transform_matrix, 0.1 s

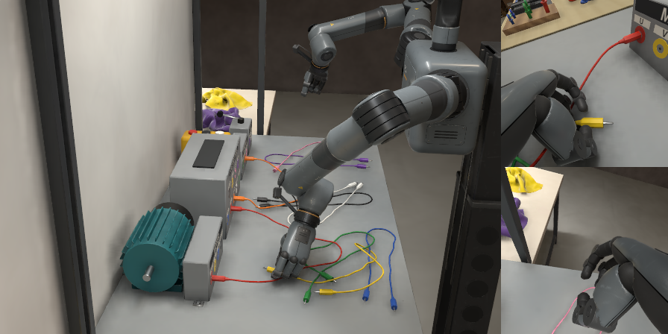R 411 -472 203, 36 6 -93, -29 -94 -17, 10, tips 17 28 108, 26 64 109, 6 44 75, -13 40 67. L 448 363 6, 38 -7 -92, 3 -100 9, 10, tips 18 -28 108, 26 -65 109, 6 -44 75, -13 -40 66. Base. Camera 388 1640 847, 9 -91 -40, -99 -11 1
right matrix: 0.887 -0.286 0.362 0.411 -0.327 -0.943 0.055 -0.472 0.326 -0.168 -0.931 0.203; gripper: 0.010; thumb: 0.017 0.028 0.108; index: 0.026 0.064 0.109; middle: 0.006 0.044 0.075; ring: -0.013 0.040 0.067
left matrix: 0.925 0.032 0.378 0.448 0.062 -0.996 -0.068 0.363 0.374 0.086 -0.923 0.006; gripper: 0.010; thumb: 0.018 -0.028 0.108; index: 0.026 -0.065 0.109; middle: 0.006 -0.044 0.075; ring: -0.013 -0.040 0.066
base: 0.000 0.000 0.000

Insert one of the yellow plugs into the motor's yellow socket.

right matrix: 0.887 -0.286 0.362 0.410 -0.327 -0.943 0.055 -0.472 0.326 -0.168 -0.930 0.204; ring: -0.013 0.041 0.066
left matrix: 0.925 0.040 0.378 0.448 0.069 -0.996 -0.063 0.364 0.374 0.084 -0.924 -0.002; thumb: 0.018 -0.027 0.108; index: 0.025 -0.065 0.109; middle: 0.006 -0.043 0.074
